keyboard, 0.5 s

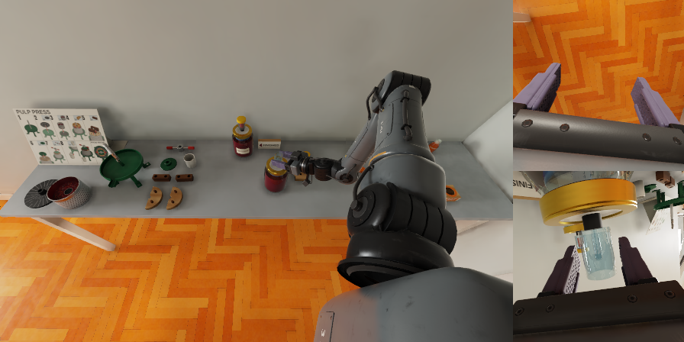R 96 662 553, -74 37 56, -61 0 -79, 52. L -503 723 -239, -7 99 13, 30 -10 95, 94. Base. Head -68 54. Camera 873, 0 81 59, 100 0 0

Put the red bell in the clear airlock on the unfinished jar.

R> d16 r15 s13 z8
